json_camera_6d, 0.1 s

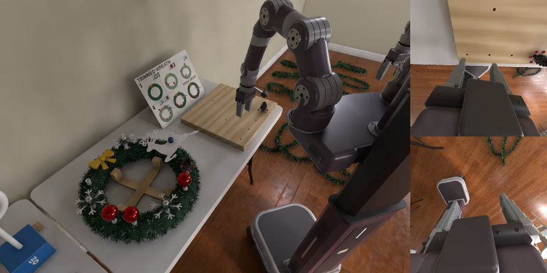R 859 -287 1143, 0 72 70, 96 -19 20, 94. L 187 -124 1191, -1 73 68, 69 -49 53, 57. Base. Camera 1652, 0 -72 -70
{"right": {"position": [0.859, -0.287, 1.143], "rotation": [-0.277, -0.668, 0.690, 0.961, -0.190, 0.202], "gripper": 0.094}, "left": {"position": [0.187, -0.124, 1.191], "rotation": [-0.723, -0.480, 0.497, 0.691, -0.489, 0.533], "gripper": 0.057}, "base": [0.000, 0.000, 0.000]}

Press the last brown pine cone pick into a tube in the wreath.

{"right": {"position": [0.860, -0.287, 1.144], "rotation": [-0.277, -0.668, 0.690, 0.961, -0.190, 0.202], "gripper": 0.094}, "left": {"position": [0.224, -0.150, 1.228], "rotation": [-0.723, -0.480, 0.497, 0.691, -0.497, 0.525], "gripper": 0.057}, "base": [0.000, 0.000, 0.000]}
